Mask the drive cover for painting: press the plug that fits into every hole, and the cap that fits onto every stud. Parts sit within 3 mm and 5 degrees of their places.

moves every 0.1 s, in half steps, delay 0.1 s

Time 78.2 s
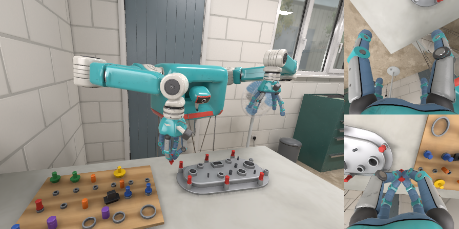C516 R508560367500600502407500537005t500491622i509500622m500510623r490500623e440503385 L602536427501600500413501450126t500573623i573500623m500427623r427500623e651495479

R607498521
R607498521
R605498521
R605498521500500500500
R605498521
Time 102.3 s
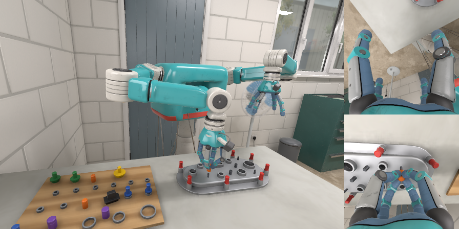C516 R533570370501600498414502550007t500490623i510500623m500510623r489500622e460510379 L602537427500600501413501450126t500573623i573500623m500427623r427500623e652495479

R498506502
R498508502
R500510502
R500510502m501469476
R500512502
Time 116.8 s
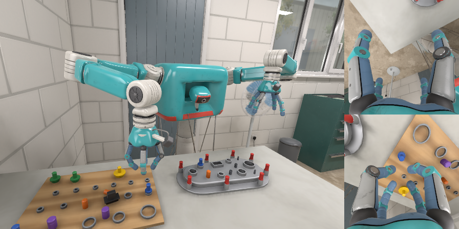C516 R479565355500600500401500483034t500476623i524500623m500524623r476500623e420498397 L602537427500600500413501450126t500573623i573500623m500427623r427500623e652495479

R428506463500464500500
R436508468500464498500
R448514474500468500500
R461516481500472500500
R479516489500480500500
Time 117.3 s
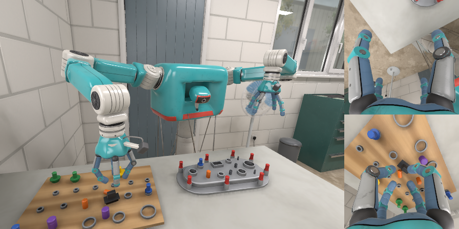C516 R464569346501600500411501455034t500476623i524500623m500524623r476500623e417498400 L602537427500600500413501450126t500573623i573500623m500427623r427500623e652495479

R490512495500488500500
R498506500
R500500502
hold
hold
R500506502
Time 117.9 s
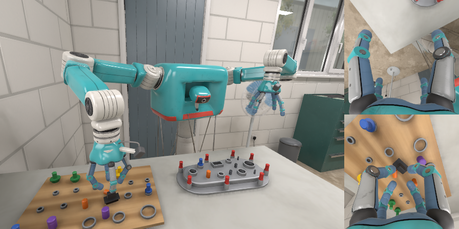C516 R463571345501600501413501450034t500476623i524500623m500524623r476500623e417499400 L602537427500600501413501450126t500573623i573500623m500427623r427500623e651495479

R500516502
R500524502
R498524502t500504500i496500500m500496500r504500500
R498522502t500505500i495500500m500495500
R498516500t500505500m500495500r505500500e504502496
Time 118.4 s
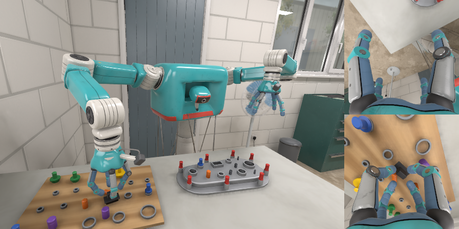C516 R463577345501600501413502450029t500479623i521500623m500522623r478500623e417501399 L602537427500600501413501450126t500573623i573500623m500427623r427500623e651495479

R500510500t500505500i495500500m500495500r505500500
R500504500t500505500i495500500m500495500r505500500
Rt500505500i495500500m500495500r505500500
Ri495500500m500494500r505500500
R500498502t500500499i495500500m500499500r505500500
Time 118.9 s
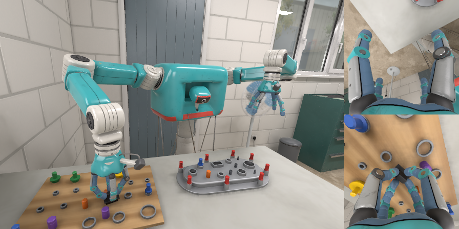C516 R463579345501600501413501450019t500484624i515500623m500517624r485500623e418502398 L602537427500600500413501450126t500573623i573500623m500427623r427500623e651495479

Ri495500500m500500499r505500500
Rt500500499i495500500r505500500
R500496502i494500500r501500500
R500486502i496500499
R500472502t500508496i488500493m500487494r513500493
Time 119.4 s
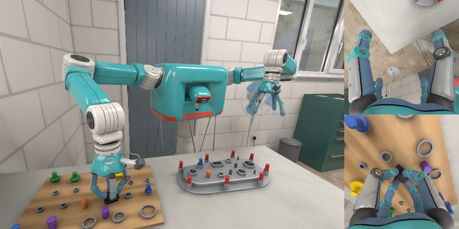C516 R463578345501600501413501450021t500483623i510500624m500518624r487500624e418501398 L602537427500600501413501450126t500573623i573500623m500427623r427500623e651495479

R508450505t500515492i479500485m500477487r523500485
R519430509t500515491i478500484m500477486r525500484
R545430523500502500500t500514492i479500485m500478487
R568442535500504500500r523500485
R587464542500506500500i480500486
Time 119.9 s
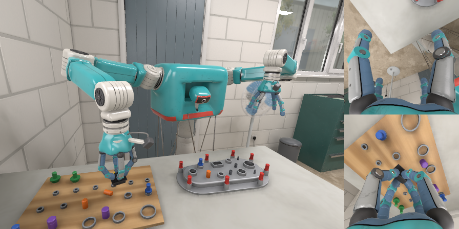C516 R471563350501600500413501451016t500485622i508500623m500515622r489500623e418497399 L602537427500600501413501450126t500573623i573500623m500427623r427500623e651495479

R595482545500508500500
R599494547500510500500
R599496549500510500500e549512463
R599498549502508500500e555514462
R597498549502508500500e561516462
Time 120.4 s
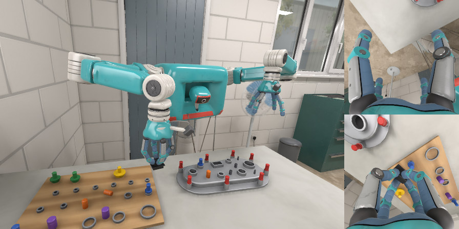C516 R497561363500600501409500458016t500485622i508500623m500515622r489500623e430500390 L602536427501600500413501450126t500573623i573500623m500427623r427500623e651495479

R597498549500508500500e569518463
R597498549500508500500e575518465
R599498549500510500500e582516467
R597498551500510500500
R597498549500508500500
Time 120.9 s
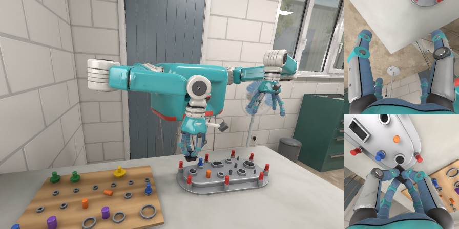C516 R524561377499600501406500466016t500485622i508500623m500515622r489500623e451504381 L602537427500600501413501450126t500573623i573500623m500427623r427500623e652495479

R593498546500508500500
R581498542500508500500
R566498535500506500500
R545498523500504500500
R525498514
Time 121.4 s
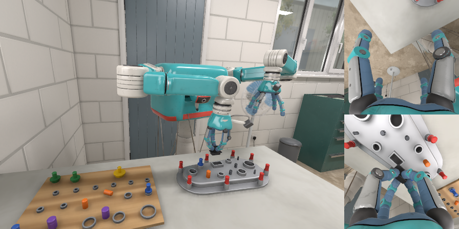C516 R543561387499600501404499472016t500485622i508500623m500515622r489500623e471507379 L602537427500600501413501450126t500573623i573500623m500427623r427500623e651495479

R510498507500502498500
R502498504
hold
hold
R498510502
R498524500502500500500
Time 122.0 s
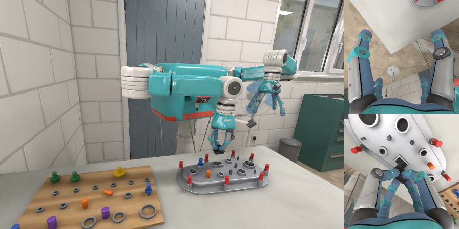C516 R545562387499600501404500472016t500485622i508500623m500515622r489500623e472508379 L602537427500600501413501450126t500573623i573500623m500427623r427500623e651495479

R498530500i481500487
R500530500
R500526502
R498518502
R498514502
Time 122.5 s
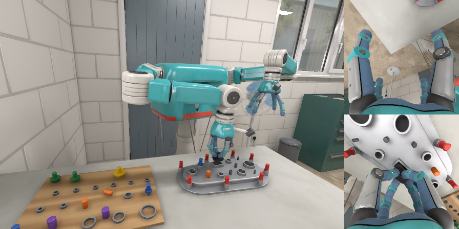C516 R545570387499600502404500473016t500485622i508500623m500515622r489500623e472512379 L602537427500600501413501450126t500573623i573500623m500427623r427500623e651495479

R498512502
R498510502
R498510502
R498514502t500516491i478499485m500475485r526500482
R496520502t500518489i476500482m500473482r528500479
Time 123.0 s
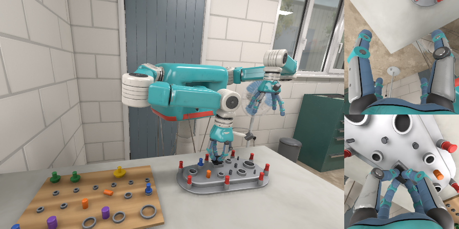C516 R545573387500600502404500473016t500486622i508500622m500515622r489500623e472514379 L602536427500600500413501450126t500573623i573500623m500427623r427500623e651495479

R494524502t500520488i473500480m500470480r531500477
R494528502502500502500
R494522502i472500478m500471480r530500478
hold
hold
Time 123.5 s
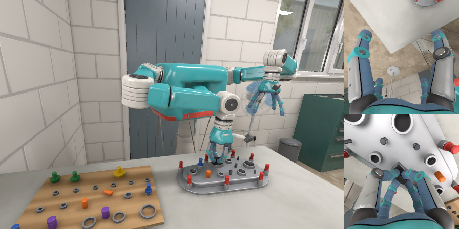C516 R545574387500600502404500472015t500486622i508500622m500515622r489500622e472514379 L602537428500600500413501450126t500573623i573500623m500427623r427500623e652495479

R494516502t500515491i478500484m500477486r524500484
R496510502t500505498i492500496m500491497r509500496
R498504502t500499500i501500500m500501500r499500500
R498500500500502500500t500498500i502500500m500502500r498500500
R498498502t500497500i503500500m500503500r497500500
R498498502500500500500t500496500i504500500m500504500r497500500
R498496502t500494500i511500500m500505500r492500500
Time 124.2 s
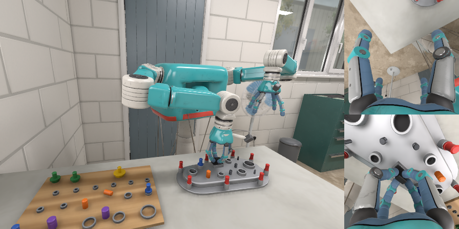C516 R545574387500600503404500473022t500482622i511500622m500518622r486500623e472514379 L602537427500600501413501450126t500573623i573500623m500427623r427500623e652495479

R500494502t500495501m500503501
R500490500t500499501i508500501
R500488500
R500482502t500501500
R498476502t500499500i502500500m500501500r498500500
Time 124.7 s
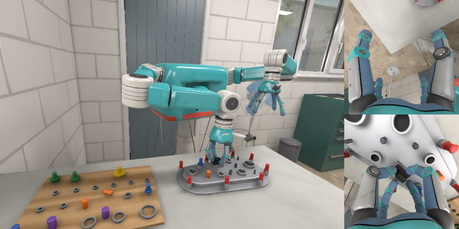C516 R545573387499600503404500473029t500479623i521500623m500521623r479500623e472513379 L602537427500600501413501450126t500573623i573500623m500427623r427500623e651495479

R494470500i501500500
R490468497r499500500
R480470493502496500500
R469472486504492500500
R457478481508488503500
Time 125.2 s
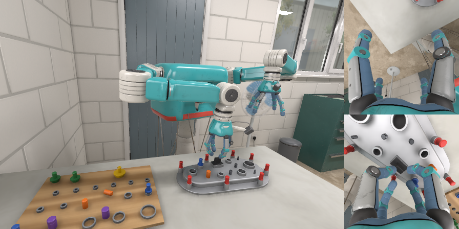C516 R542566386499600504404500471031t500478623i522500623m500522623r477500623e468509379 L602537427500600501413501450126t500573623i573500623m500427623r427500623e651495479

R451484479510484505500
R449488477512480505500
R448492474514476505500
R448496474516474505500
R447496476518470505500
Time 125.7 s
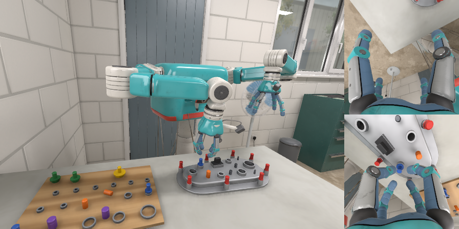C516 R529563379494599513411501454031t500478623i522500623m500522623r477500623e458508379 L602537427500600501413501450126t500573623i573500623m500427623r427500623e652495479

R447498476518468507500
R448498474518468507500
R448498474518470507500
R447498476518468507500
R447498476518468507500
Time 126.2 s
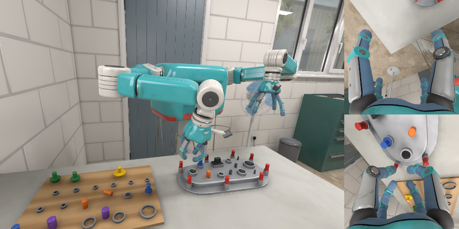C516 R514562372482595526428505431031t500478623i522500623m500522623r477500623e454508380 L602537427500600501413501450126t500573623i573500623m500427623r427500623e651495479

R447498476518468505500e496486500
R449498477518468505500e500472500
R449496477518468507500e504470498
R449496477518468507500e508470501 Le500496500
R447500476518468505500e506476500
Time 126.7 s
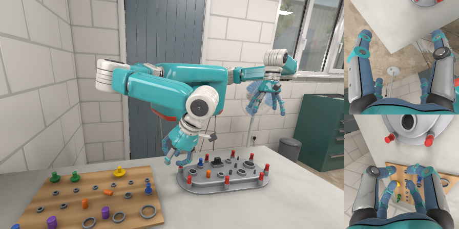C516 R500563365467588534451514414031t500477623i522500623m500522623r477500623e454502380 L602536427501600500413501450126t500573623i573500623m500427623r427500623e652495479

R450496475518470505500e510472501
R449496477518468507500e512474501
R449496477518468507500e516480499
R447496476518468505500e508486501
R447498476518468505500e508488501
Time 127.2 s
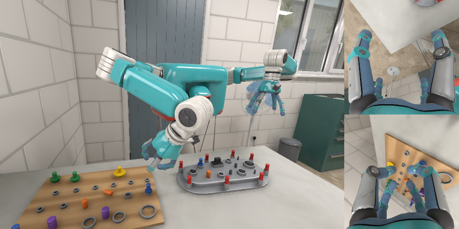C516 R486563358452580536476527407031t500478623i522500623m500522623r477500623e457496380 L602537427500600501413501450126t500573623i573500623m500427623r427500623e651495479

R449500477518468507500e512492499
R451502479518468507500e510498499
R451508479518468505500e508500499
R455516481518468505500e512504497
R465520486516470507500e508512499
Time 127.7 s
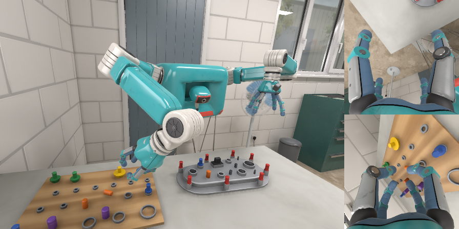C516 R473564351437571532502542409031t500477623i522500623m500522623r477500623e460495380 L602537427500600501413501450126t500573623i573500623m500427623r427500623e652495479

R477524490514472507500
R484526495514476505500
R490522497512482503500
R496518500508486503500
R498512502504490502500
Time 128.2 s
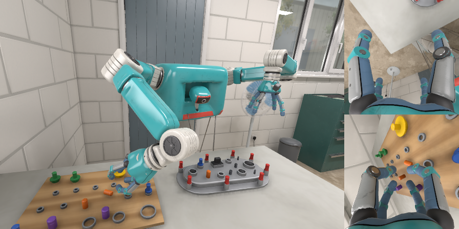C516 R468571348428564525519554418031t500477623i522500623m500522623r477500623e462500379 L602537427500600501413501450126t500573623i573500623m500427623r427500623e651495479

R498506502502494500500
R500502502502496500500
hold
hold
hold
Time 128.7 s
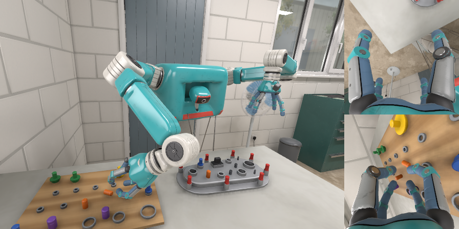C516 R468573348426563523522555420031t500477623i522500623m500522623r477500623e463501379 L602537427500600501413501450126t500573623i573500623m500427623r427500623e651495479

R492500505
R483504509
R475510510500498500500
R473514510
R473518510498496500500
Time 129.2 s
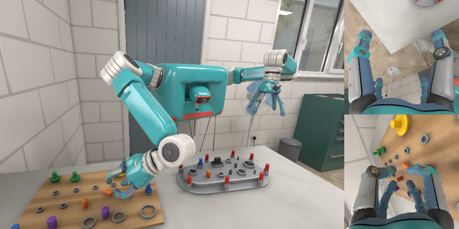C516 R464575349426563523523555420031t500477623i522500623m500522623r477500623e459501379 L602537427500600501413501450126t500573623i573500623m500427623r427500623e651495479

R475518510
R479514511500498500500
R485510507
R492506503
hold
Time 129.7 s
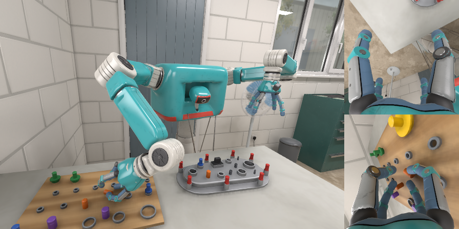C516 R459579351425563521524555420031t500477623i522500623m500522623r477500623e456502380 L602537427500600501413501450126t500573623i573500623m500427623r427500623e651495479

hold
R500496502
hold
R500500502
R500502502
R500504502
hold
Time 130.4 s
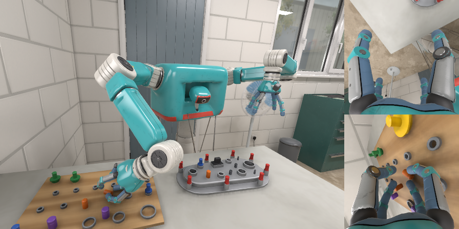C516 R459580351425563521524555420031t500477623i522500623m500522623r477500623e456502380 L602537427500600501413501450126t500573623i573500623m500427623r427500623e651495479

R498502502
R498502502
R500502502
R500502500
R500502500
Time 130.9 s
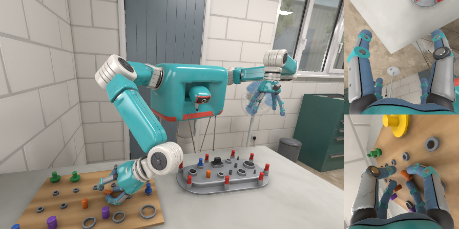C516 R459581351425563521524555420031t500477623i522500623m500522623r477500623e456503380 L602537427500600501413501450126t500573623i573500623m500427623r427500623e651495479

R500498502m500501500
Ri501500500
Rm500502500
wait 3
Rt500503500i498500500m500499500r503500500
Rt500505500i496500500m500496500r505500500
Rt500505500
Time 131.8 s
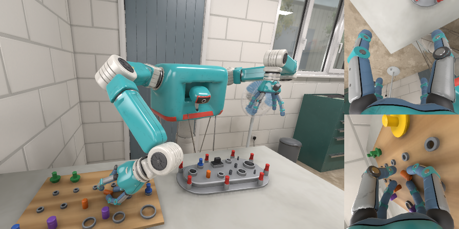C516 R459582351425563521524555420028t500480623i521500623m500521623r479500623e456503380 L602537427500600501413501450126t500573623i573500623m500427623r427500623e651495479

Rt500505500i496500500m500496500r505500500
Ri496500500m500496500r504500500
Rt500503499i496500499m500496499r504500499
Rt500506497i490500496m500490496r510500495
Rt500511494i484500491m500484491r516500491
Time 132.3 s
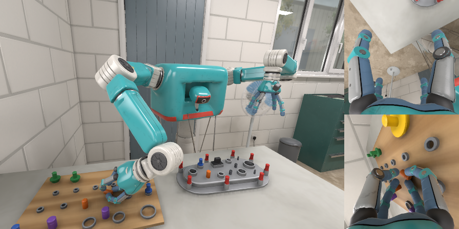C516 R459582351425563521524555420017t500486622i516500623m500516623r486500622e456503380 L602537427500600501413501450126t500573623i573500623m500427623r427500623e651495479

Rt500511494i483500490m500483490r516500491
Rt500508496i483500491m500483491
Rt500503499i486500493m500486493r505500498
Rt500497502i496500498m500496498r495500503
Rt500492504i501500502m500501502r489500506
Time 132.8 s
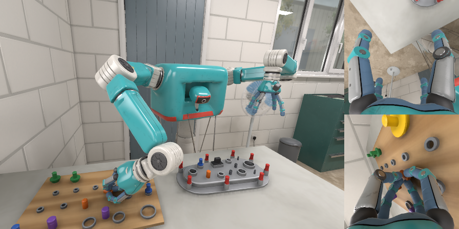C516 R459582351425563521524555420010t500492620i515500622m500515622r495500618e456503380 L602537427500600501413501450126t500573623i573500623m500427623r427500623e651495479

hold
R500494502
R500490502
R498486502m500498500
R498482502i498500499m500497500
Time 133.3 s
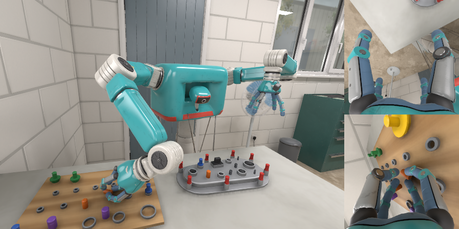C516 R459580351425563521524555420019t500484623i517500624m500517624r485500623e456502380 L602537427500600501413501450126t500573623i573500623m500427623r427500623e651495479

R500478502
R500472502i497500499m500497499
R500468500i497500499
R500468500m500497498
R498474502
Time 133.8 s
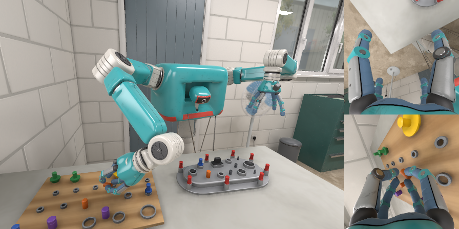C516 R459573351425563521524555420018t500484623i517500624m500516624r485500623e454498381 L602537427500600501413501450126t500573623i573500623m500427623r427500623e651495479

R498480502i496500498
R500488502
R500494502
Ri496500498m500497498
hold
